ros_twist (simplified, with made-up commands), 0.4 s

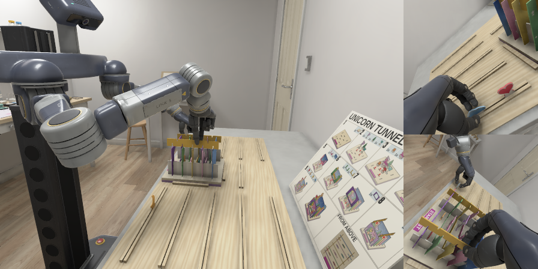R 494 -77 953, 0 5 -100, 3 100 5, 0, tips 15 40 124, 24 52 125, 6 53 125, -10 42 56, -22 42 51. L 406 249 839, 6 0 -100, -100 1 -6, 13, tips 15 -33 124, 24 -61 125, 7 -61 125, -10 -41 66, -22 -39 59. Base. Camera 605 -808 1197, -13 95 -29, 99 14 1

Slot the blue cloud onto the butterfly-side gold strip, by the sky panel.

right_twist: {linear: {x: 0.000, y: 0.000, z: -0.002}, angular: {x: -0.01, y: -0.02, z: 0.00}}
right_gripper: {position: 0.000}
right_thumb: {thumb_x: 0.000, thumb_y: 0.000, thumb_z: 0.000}
right_index: {index_x: 0.000, index_y: 0.000, index_z: 0.000}
right_middle: {middle_x: 0.000, middle_y: 0.000, middle_z: 0.000}
right_ring: {ring_x: 0.000, ring_y: 0.000, ring_z: 0.000}
right_little: {little_x: 0.000, little_y: 0.000, little_z: 0.000}
left_twist: {linear: {x: 0.000, y: -0.001, z: 0.000}, angular: {x: 0.00, y: 0.00, z: 0.00}}
left_gripper: {position: 0.008}
left_thumb: {thumb_x: 0.000, thumb_y: -0.006, thumb_z: 0.000}
left_index: {index_x: 0.000, index_y: 0.008, index_z: 0.000}
left_middle: {middle_x: -0.002, middle_y: 0.013, middle_z: 0.000}
left_ring: {ring_x: 0.000, ring_y: 0.000, ring_z: 0.000}
left_little: {little_x: 0.000, little_y: 0.000, little_z: 0.000}
cmd_vel: {linear: {x: 0.000, y: 0.000}, angular: {z: 0.000}}
